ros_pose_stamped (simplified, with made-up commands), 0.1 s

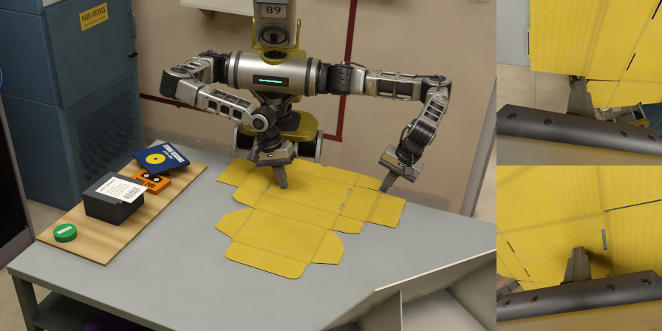R 432 104 16, 8 34 -94, -20 -92 -34, 0. L 373 392 12, -7 -34 -94, -19 -92 34, 0. Camera 1773 284 933, -83 -18 -54, -22 98 1
right_pose: {position: {x: 0.4322, y: 0.1039, z: 0.0160}, orientation: {x: -0.979, y: 0.104, z: -0.021, w: 0.173}}
right_gripper: {position: 0.0000}
left_pose: {position: {x: 0.3728, y: 0.3917, z: 0.0115}, orientation: {x: 0.979, y: -0.102, z: -0.019, w: 0.174}}
left_gripper: {position: 0.0000}

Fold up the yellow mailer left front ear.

right_pose: {position: {x: 0.4319, y: 0.1034, z: 0.0090}, orientation: {x: -0.980, y: 0.104, z: -0.018, w: 0.169}}
left_pose: {position: {x: 0.3739, y: 0.3920, z: 0.0047}, orientation: {x: 0.979, y: -0.102, z: -0.020, w: 0.173}}
